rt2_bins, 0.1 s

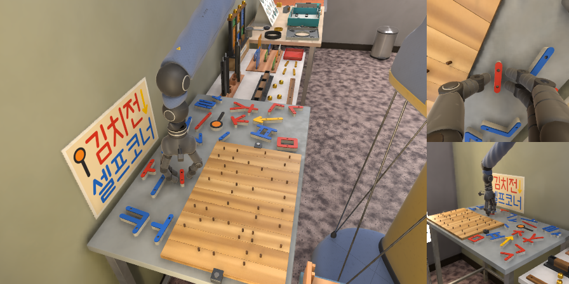R 834 -46 30, 5 0 -100, 99 12 5, 28, tips 0 -26 177, 15 25 178, -15 25 178. Base. Camera 685 655 724, 4 -78 -62, -100 0 -5

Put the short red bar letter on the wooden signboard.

0 128 128 126 128 128 128 208 128 128 128 128 128 128 128 128 128 128 128 128
